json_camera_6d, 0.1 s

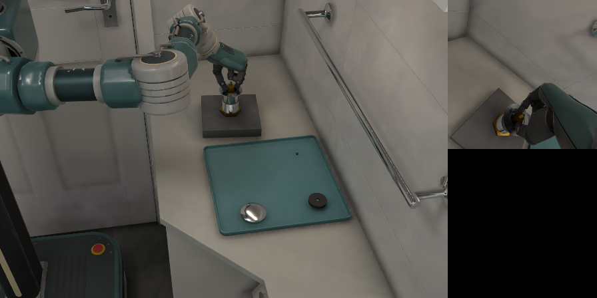R 18 -167 1317, 1 74 68, 98 -14 13, 8, tips 11 31 123, 17 63 126, 6 45 63, -10 43 56, -22 42 51. Base. Camera 879, 1 -74 -67
{"arm": {"position": [0.018, -0.167, 1.317], "rotation": [-0.192, -0.664, 0.723, 0.981, -0.139, 0.133], "gripper": 0.008, "thumb": [0.011, 0.031, 0.123], "index": [0.017, 0.063, 0.126], "middle": [0.006, 0.045, 0.063], "ring": [-0.010, 0.043, 0.056], "little": [-0.022, 0.042, 0.051]}, "base": [0.000, 0.000, 0.000]}

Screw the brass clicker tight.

{"arm": {"position": [0.019, -0.167, 1.317], "rotation": [-0.184, -0.661, 0.728, 0.982, -0.146, 0.116], "gripper": 0.013, "thumb": [0.012, 0.027, 0.123], "index": [0.017, 0.067, 0.126], "middle": [0.006, 0.045, 0.065], "ring": [-0.011, 0.042, 0.058], "little": [-0.021, 0.041, 0.052]}, "base": [0.000, 0.000, 0.000]}
